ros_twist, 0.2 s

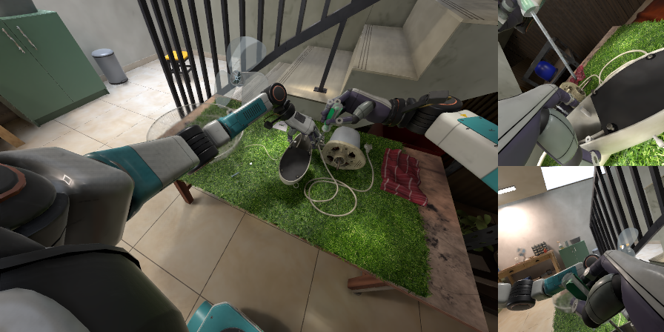R 594 74 296, -71 60 -37, 53 80 28, 7, tips 13 34 121, 22 58 122, 5 54 120, -12 56 119, -28 56 107. L 698 130 94, 20 -15 -97, -13 97 -18, 69, tips 15 -7 122, 21 -95 121, 4 -88 123, -13 -86 120, -28 -87 105. Camera 175 42 544, 53 35 -77, 55 -84 0

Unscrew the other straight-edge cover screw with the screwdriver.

right_twist: {linear: {x: -0.102, y: -0.073, z: -0.039}, angular: {x: -0.14, y: -0.64, z: 0.21}}
right_gripper: {position: 0.000}
right_thumb: {thumb_x: 0.000, thumb_y: 0.000, thumb_z: 0.000}
right_index: {index_x: 0.000, index_y: 0.000, index_z: 0.000}
right_middle: {middle_x: 0.000, middle_y: 0.000, middle_z: 0.000}
right_ring: {ring_x: 0.000, ring_y: 0.000, ring_z: 0.000}
right_little: {little_x: 0.000, little_y: 0.000, little_z: 0.000}
left_twist: {linear: {x: 0.000, y: 0.000, z: 0.000}, angular: {x: 0.00, y: 0.00, z: 0.00}}
left_gripper: {position: 0.055}
left_thumb: {thumb_x: -0.010, thumb_y: 0.109, thumb_z: 0.027}
left_index: {index_x: 0.001, index_y: -0.048, index_z: -0.003}
left_middle: {middle_x: -0.003, middle_y: -0.048, middle_z: 0.009}
left_ring: {ring_x: -0.001, ring_y: -0.012, ring_z: 0.002}
left_little: {little_x: 0.000, little_y: 0.000, little_z: 0.000}
